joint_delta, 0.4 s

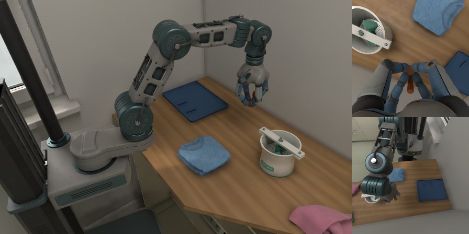R joints 9 -7 27 77 1 76 -86, 661 -50 188, -1 -1 -100, 14 99 -1, 16, tips 0 -17 156, 17 0 157, 0 18 157, -18 0 157. Torso joints 578. Base. Camera 129 -781 793, 24 76 -60, 93 -36 -8

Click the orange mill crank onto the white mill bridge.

R562538557411510530445485t500521488i467501478m499465475r534501476 B500500500
